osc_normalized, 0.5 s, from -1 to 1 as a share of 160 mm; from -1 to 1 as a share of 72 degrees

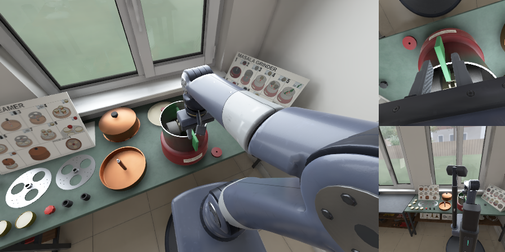R 308 41 268, 0 0 -100, -15 99 0, 33. Base. Camera 12 136 719, 59 -15 -79, -24 -97 0

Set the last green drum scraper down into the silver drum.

[0.003, -0.014, -0.212, 0.002, -0.016, -0.001, 0.41, 0.000, 0.000, 0.000]
